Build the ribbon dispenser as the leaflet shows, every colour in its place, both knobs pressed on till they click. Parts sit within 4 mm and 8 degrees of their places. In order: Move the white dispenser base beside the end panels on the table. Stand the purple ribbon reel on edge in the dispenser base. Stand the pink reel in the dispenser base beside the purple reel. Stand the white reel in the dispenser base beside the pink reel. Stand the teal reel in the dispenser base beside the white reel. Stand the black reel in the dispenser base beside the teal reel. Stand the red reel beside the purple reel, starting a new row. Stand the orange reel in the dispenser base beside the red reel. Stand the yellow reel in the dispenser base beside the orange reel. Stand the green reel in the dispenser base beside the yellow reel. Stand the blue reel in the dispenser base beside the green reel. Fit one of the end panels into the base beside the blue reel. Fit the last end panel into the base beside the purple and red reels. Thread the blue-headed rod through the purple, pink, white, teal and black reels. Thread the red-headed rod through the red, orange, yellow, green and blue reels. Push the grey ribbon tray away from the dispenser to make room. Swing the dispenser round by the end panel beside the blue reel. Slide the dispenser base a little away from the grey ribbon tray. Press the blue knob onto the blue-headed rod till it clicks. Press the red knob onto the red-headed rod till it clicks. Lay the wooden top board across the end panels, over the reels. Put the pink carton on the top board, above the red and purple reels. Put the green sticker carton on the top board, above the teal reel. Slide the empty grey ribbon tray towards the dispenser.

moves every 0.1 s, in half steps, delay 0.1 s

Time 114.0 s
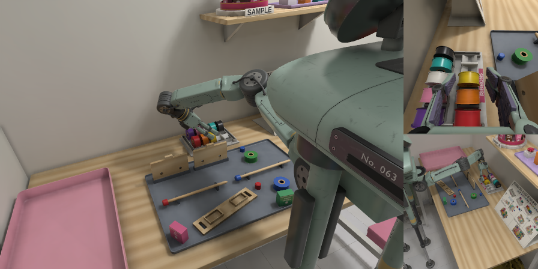C530 R499637504564571529541501409066e540573454

R567458441500492498500
R575472431498490498500
R579492429498490498500
R577512429498492498500
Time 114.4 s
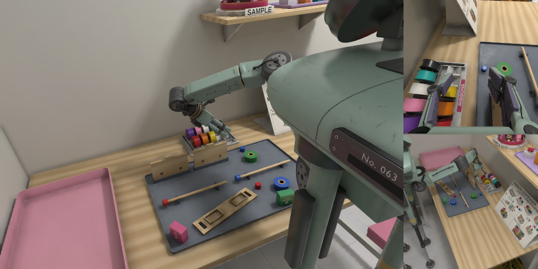C530 R513629492562571534547501412074e557560453

R577530429498492498500
R577540431498492500500e574500497
R569544441498492500500e570524505
R559544453498494500500e556526505
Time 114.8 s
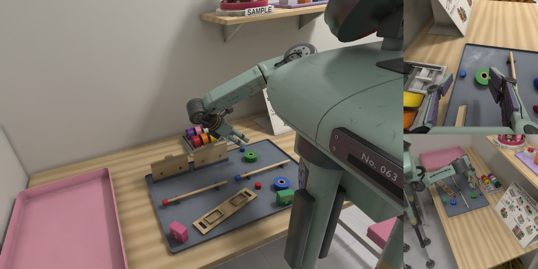C530 R529635477559571538554501416074e573555451

R538536471
R522524484
R508512494
hold
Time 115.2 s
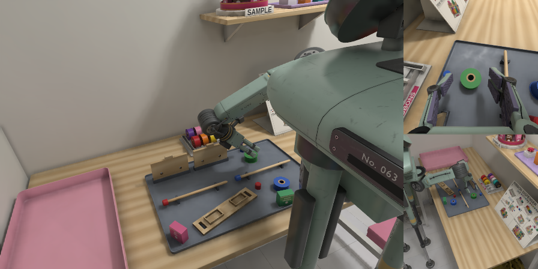C530 R536642472559571539555500417074e581558451

R500502500
hold
hold
hold
R500506502
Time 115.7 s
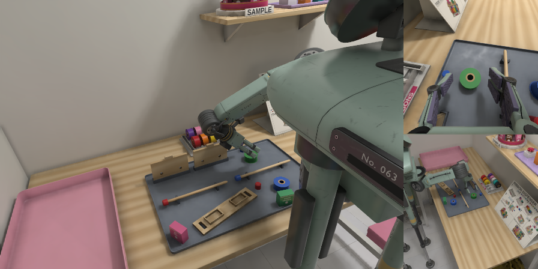C530 R536642472559571539555500417074e581559451

R502514504500498498500
R506526506
R510532506
R510534506
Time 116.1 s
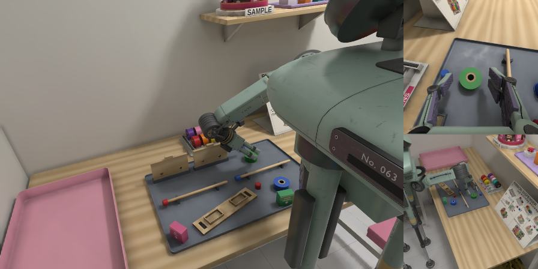C530 R537646473559570539556499417074e581560452

R508532506
R506522504
R504514502
hold
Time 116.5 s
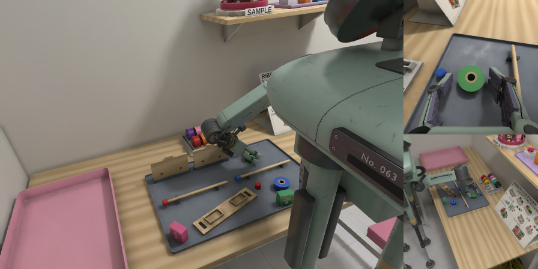C530 R539652474559570539556499417074e581564454

R500502500
R500500500502500500470
hold
hold
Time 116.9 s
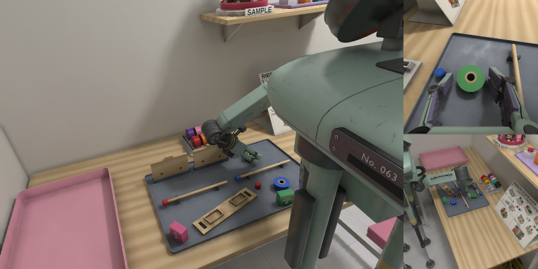C530 R539652474559570540556500417071e581564454

hold
hold
hold
hold
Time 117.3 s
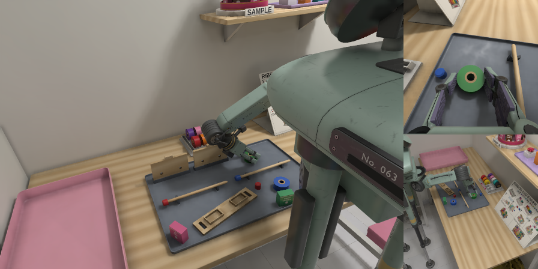C530 R539652474559570540556500417055e581564454

hold
hold
hold
R500488500
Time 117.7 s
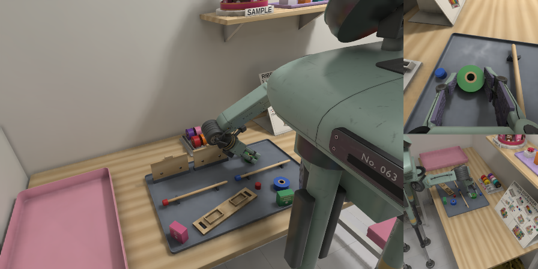C530 R539652474559570540556500417054e581564454

R500472502498500502500
R498452504496500504500
R496442506496502508500
R490448516490504514500
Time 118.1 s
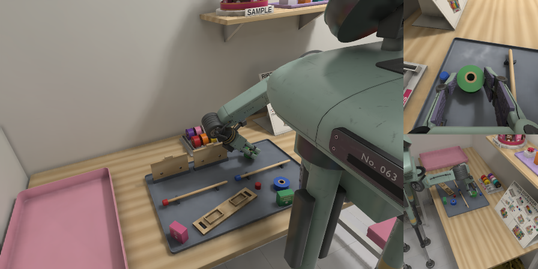C530 R538645474557572539556500417054e583561452

R484460524486504522500e550510491
R480468532482504530500e562538499
R482476534480504534500
R480480536480504534500
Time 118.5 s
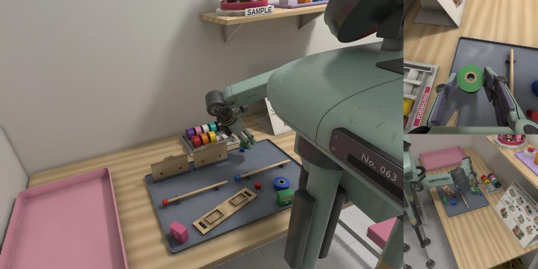C530 R535637480545585528553500415054e592561450

R478480536482504534500
R476482536482504536500
R478482534480506536500
R478484534480506536500
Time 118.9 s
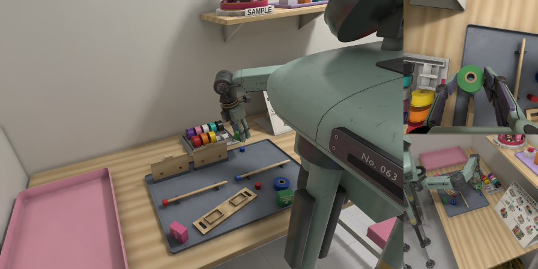C530 R530633487523597513551500414054e601567449

R478486534482504536500e518528500
R478488534484504534500e514530502
R478488534484506534500e512536504
R478490534482506536500e510544506
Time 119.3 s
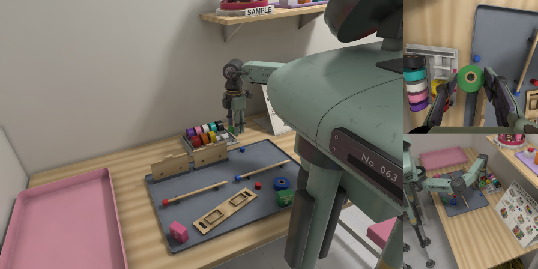C530 R525629494498600499547500412054e604574449

R478492536481504538500e508546506
R478494536484504536500e504546506
R476494536484506536500e496548510
R476496534484506536500
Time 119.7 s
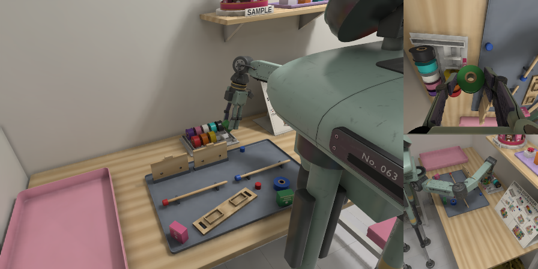C530 R520628501472595486544500410054e605583451

R478498534484504536500
R478498534486504536500
R478502534486506536500
R482510530488506532500
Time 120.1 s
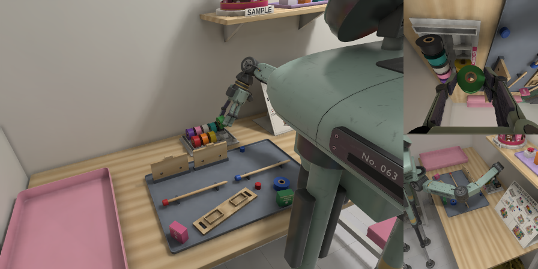C530 R515627508448582476541500409054e603593453

R486518522490504524500
R490520514494502514500
R496520506498500506500
hold
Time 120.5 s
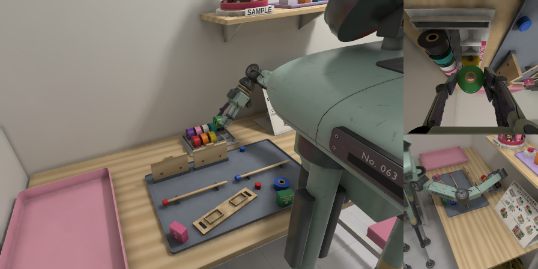C530 R513631513436572472539499408054e600601454

R500504500
hold
hold
R500512500
R502526498500502502500
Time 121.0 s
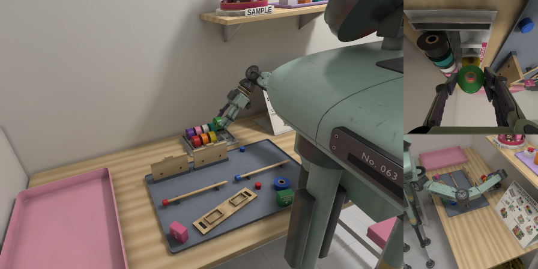C530 R513632513436572472539500408054e600602454

R502544498
R502556500
R502556500
R502546500
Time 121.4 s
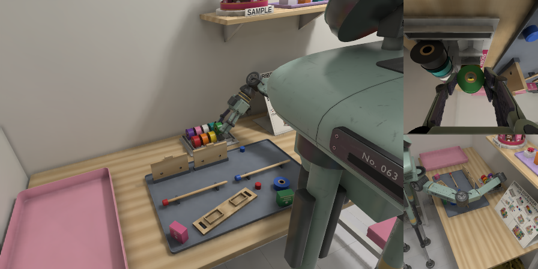C530 R513640512435571473539500408054e601607453

R502530500
R500518500500500500510
R500508502500500500509
hold
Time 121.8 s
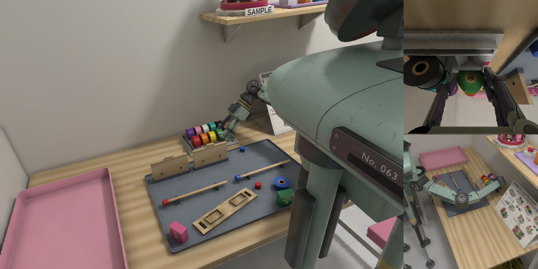C530 R513647512435571473539500408055e601611453

R500500500
hold
hold
hold
R500488500
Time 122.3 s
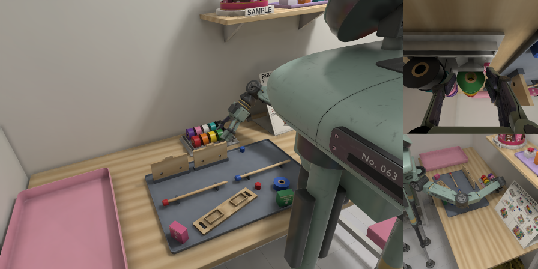C530 R513648512435571473539500408064e601611453

R500472498
R504452492
R512440484500498500511
R527444460500492500500
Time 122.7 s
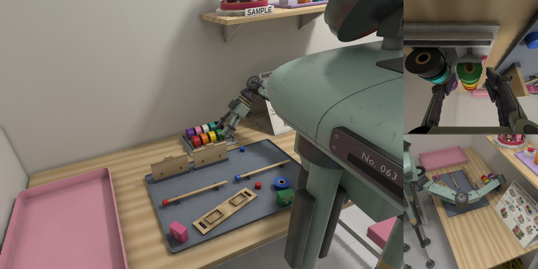C530 R514641511435571473539500408064e602608453

R541462439500488500500
R553480421500486500500
R559492409500484500500e573522451
R563500403498482500500
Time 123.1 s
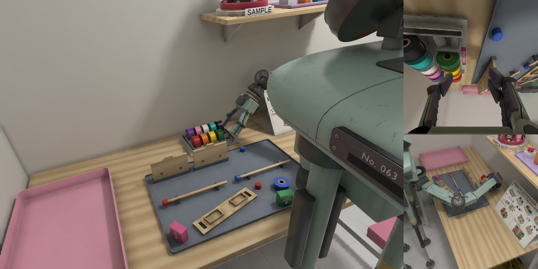C530 R523633498438571468546501411075e613606448

R563502405498482500500
R563502405498482502500
R563502403498482502500
R563506405498482500500
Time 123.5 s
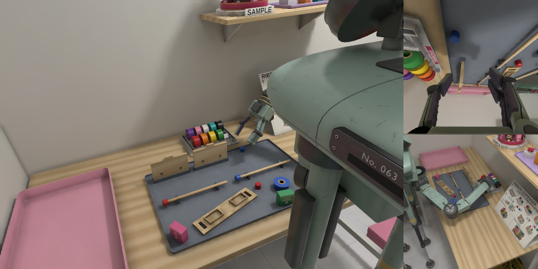C530 R536634478441571461556501417075e627610436

R563508405498482500500
R563510405498482500500
R563512403498482500500e543524429
R563516403498482500500e541520425
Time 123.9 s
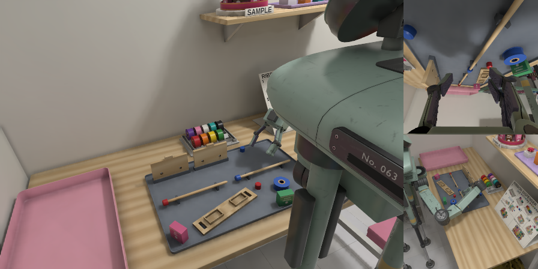C530 R550635458446571455565501424075e639614422

R561518407498482500500e543492423
R555522417498484498500e537484428
R545524429498486498500e529482438
R525522452e519482458
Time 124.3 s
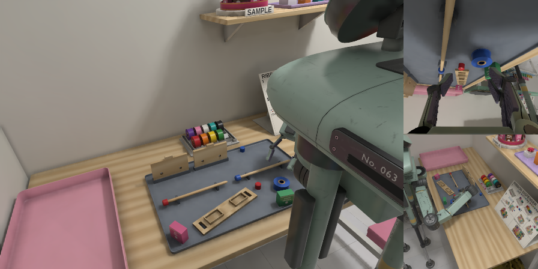C530 R562639439452571449573501432075e648615405

R510518474498496500500e510482478
R504510490e504490492
R502504498e500498500
Re500498502
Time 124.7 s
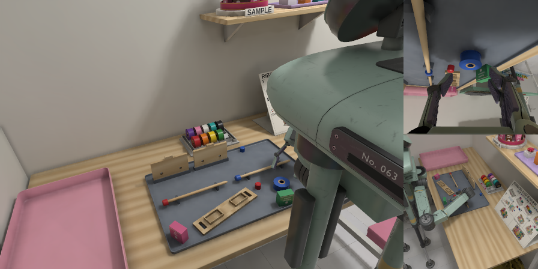C530 R564642434453571447575500434075e651612398

hold
hold
hold
R498506498
R496514496
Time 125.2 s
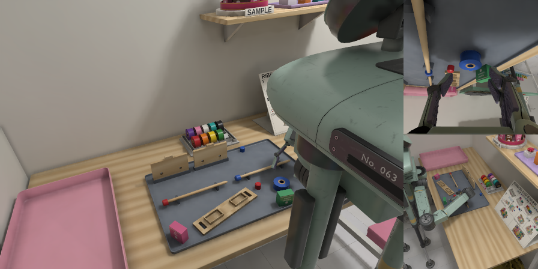C530 R564642434453571447575500434075e651611399

R494526494500498500500
R494532494
R492532494
R492530492
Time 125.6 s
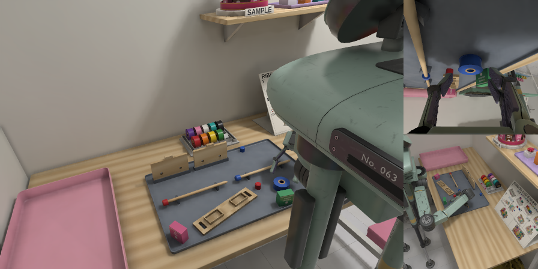C530 R563647433454571447576500435075e651614398

R494522494
R498514496
R500506500
R500502500
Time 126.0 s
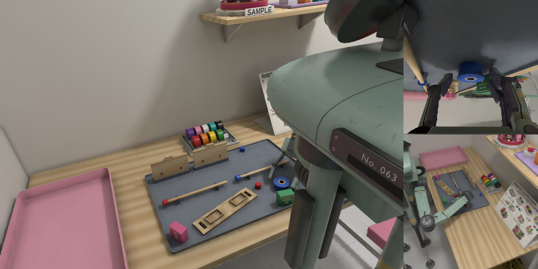C530 R562652432454571447576500435075e650616398

hold
R500500500498500500470
R500500500
R500500500500500500500
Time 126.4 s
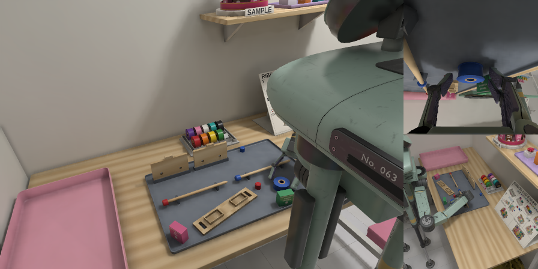C530 R562652432454571446576500435074e650616398

hold
hold
hold
hold
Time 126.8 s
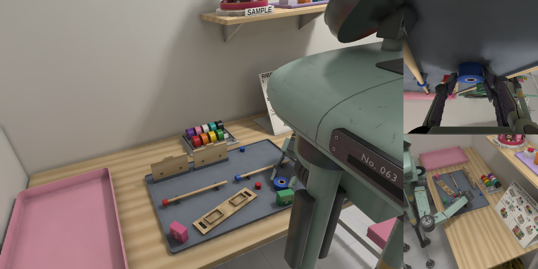C530 R562652432454571446576500435056e650616398

hold
hold
hold
R500488500
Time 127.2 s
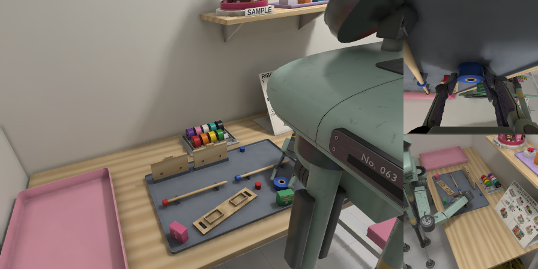C530 R562652432454571446576500435055e650616398

R500476500
R496458504502502498500
R492446512506502496500
R484448528512504490500
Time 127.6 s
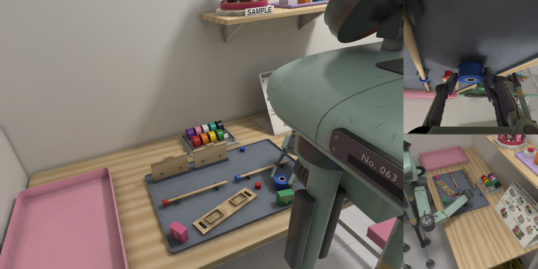C530 R562647432454571447575500434055e651613398

R475458544516506484500e487452550
R465468556520510480500
R461476563524510476500
R461478567528512474500
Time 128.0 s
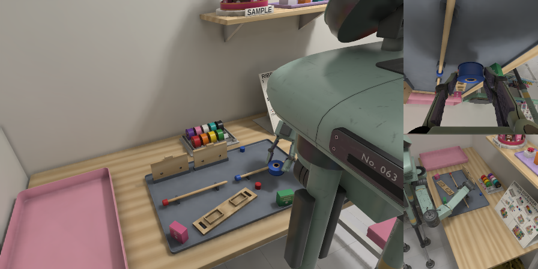C530 R557638441460581457572499431055e648603408

R461480567528512474500
R461482569526512474500
R461484569524510472500e445432565
R461484569524510470500e439432563
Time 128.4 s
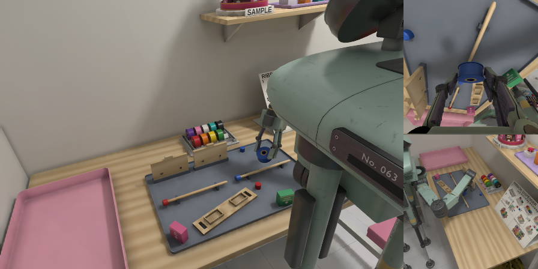C530 R547633456476595479566500425055e637583425

R461486569526512470500
R463488568524512470500
R461488567524512470500
R461490567522510470500
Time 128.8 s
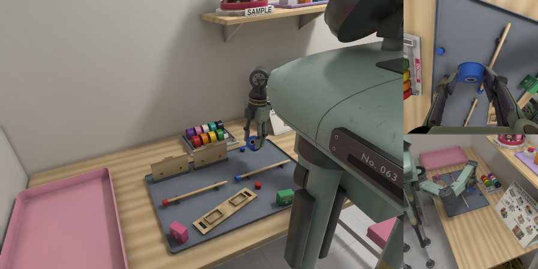C530 R540630469494600495560499420055e626573435

R463490568522510468500e409472553
R463492570522512468500e403494557
R461494569522512468500e399494551
R463496568520510466500
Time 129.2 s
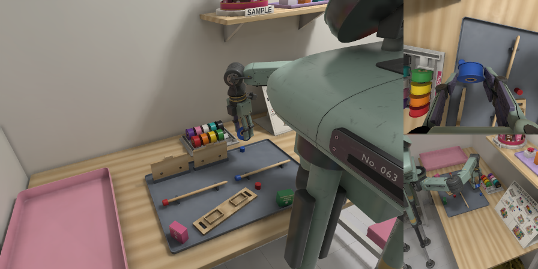C530 R532628483516598510554500416055e606566446

R463496566520510466500
R463498568520510466500
R463500570518510466500
R463500570518510466500e374502516
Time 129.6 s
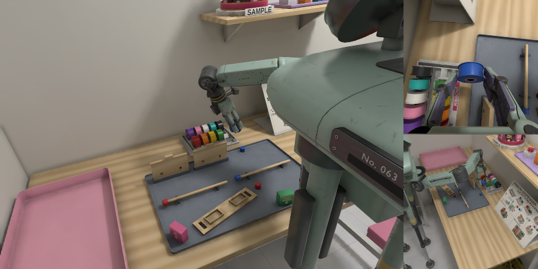C530 R523627497540589521547500412055e583563453

R465502564516510466500
R471510552514508472500
R479520540510506478500
R490524524506502486500
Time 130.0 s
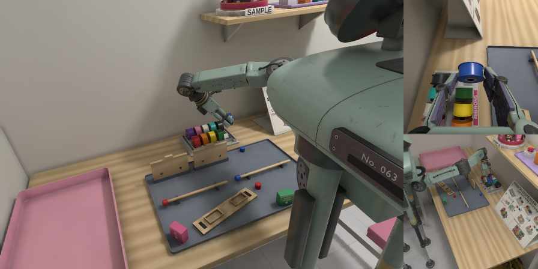C530 R515628510560575526540499408055e559566455

R498520510
R502512502
R502506500
hold
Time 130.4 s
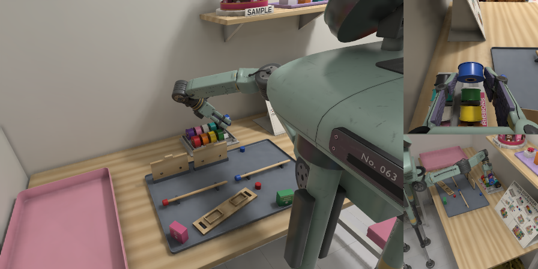C530 R514631513565571528539500408055e553570456

hold
hold
R502512500
R502526500
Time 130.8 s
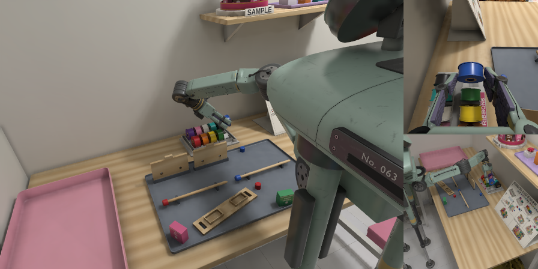C530 R514632513565571527539500408055e553570456

R502542500
R500552500
R500554498
R500544500502500502500
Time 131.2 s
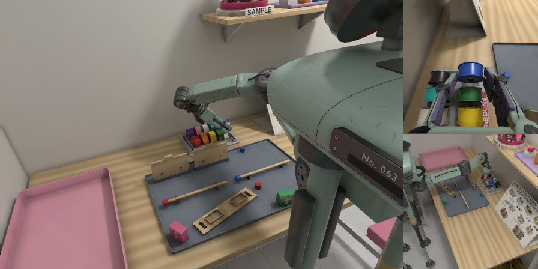C530 R514640513565571527539499408055e553574457

R500532500
R500520500500500500510
R500508500500500500508
hold
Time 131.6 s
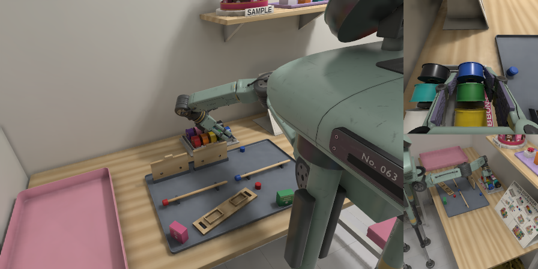C530 R514647513565571528539500408055e552578458

hold
hold
hold
R500488500
R500472498
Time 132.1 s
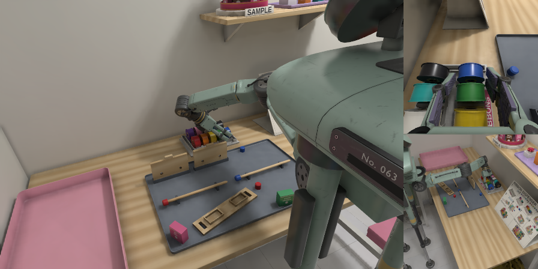C530 R514647513565571528539501408063e552578458

R500448496498500502500
R498434492498500504467
R494432480496502510500
R490442464492502518500
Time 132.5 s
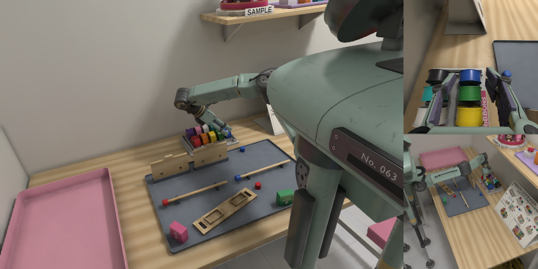C530 R514638512563572527539500408062e554572457

R489456448488500528500
R485468434486500534500
R485476428486500536500
R483480428484500536500
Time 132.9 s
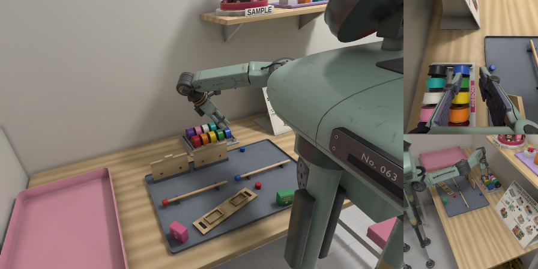C530 R512628502550584522539501408031e564565455

R483484428484502536500
R483486430484502536500
R483490428484502536500
R483494430484500536500
